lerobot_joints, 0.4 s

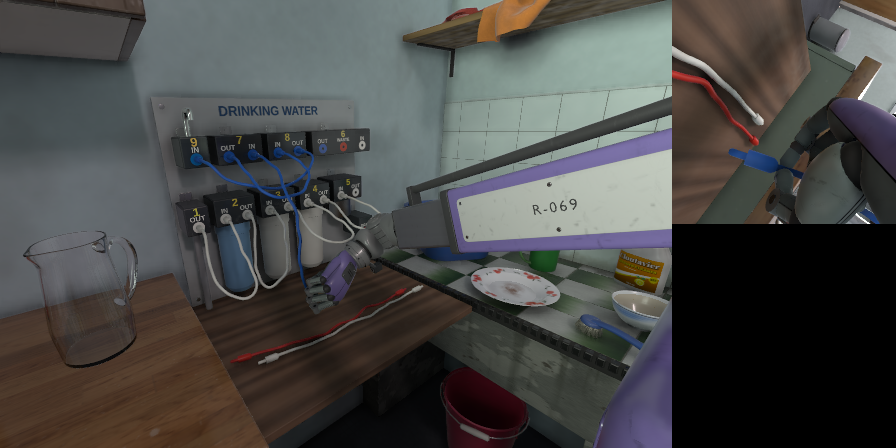R joints 11 69 126 61 -82 158, 663 76 102, 69 61 -38, -72 61 -32, 0, tips 17 39 104, 19 55 104, 7 32 76, -8 29 69, -17 30 60. Torso joints 708. Base. Camera 128 370 462, 77 -56 -31, -60 -80 -3
{"j1.pos": 11.1, "j2.pos": 68.6, "j3.pos": 126.4, "j4.pos": 61.1, "j5.pos": -82.1, "j6.pos": 157.6, "grip.pos": 0, "thumb_x.pos": 17.4, "thumb_y.pos": 39.1, "thumb_z.pos": 103.6, "index_x.pos": 19.3, "index_y.pos": 55.0, "index_z.pos": 104.1, "middle_x.pos": 6.6, "middle_y.pos": 32.4, "middle_z.pos": 76.4, "ring_x.pos": -8.0, "ring_y.pos": 28.9, "ring_z.pos": 68.8, "little_x.pos": -16.5, "little_y.pos": 30.0, "little_z.pos": 59.8, "t1.pos": 708.1, "forward.pos": 0.0, "left.pos": 0.0, "turn_left.pos": 0.0}

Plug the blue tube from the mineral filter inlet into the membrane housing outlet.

{"j1.pos": 11.7, "j2.pos": 70.2, "j3.pos": 110.6, "j4.pos": 62.1, "j5.pos": -82.7, "j6.pos": 152.4, "grip.pos": 0, "thumb_x.pos": 21.3, "thumb_y.pos": 62.1, "thumb_z.pos": 85.4, "index_x.pos": 25.1, "index_y.pos": 33.4, "index_z.pos": 82.8, "middle_x.pos": 6.7, "middle_y.pos": 31.9, "middle_z.pos": 71.0, "ring_x.pos": -7.9, "ring_y.pos": 28.5, "ring_z.pos": 63.5, "little_x.pos": -16.5, "little_y.pos": 30.9, "little_z.pos": 58.1, "t1.pos": 708.0, "forward.pos": 0.0, "left.pos": 0.0, "turn_left.pos": 0.0}
